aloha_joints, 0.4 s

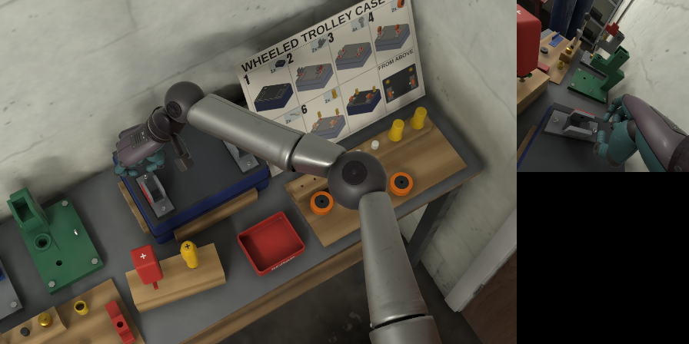R joints -4 85 77 47 -47 59 -56, 609 402 912, 0 0 -100, -10 100 0, 7, tips 17 31 106, 18 63 108, 7 43 74, -10 40 66, -22 39 59. Torso joints 716. Base. Camera -82 262 2330, 42 -6 -91, -17 -99 -1
[-0.066, 1.487, 1.338, 0.826, -0.828, 1.035, -0.974, 0.08, 0.017, 0.031, 0.106, 0.018, 0.063, 0.108, 0.007, 0.043, 0.074, -0.010, 0.040, 0.066, -0.022, 0.039, 0.059, 0.716, 0.000, 0.000, 0.000]

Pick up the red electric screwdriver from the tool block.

[-0.067, 1.480, 1.338, 0.826, -0.825, 1.042, -0.971, 0.14, 0.018, 0.022, 0.116, 0.017, 0.074, 0.118, 0.006, 0.046, 0.087, -0.010, 0.040, 0.073, -0.021, 0.038, 0.062, 0.716, 0.000, 0.000, 0.000]
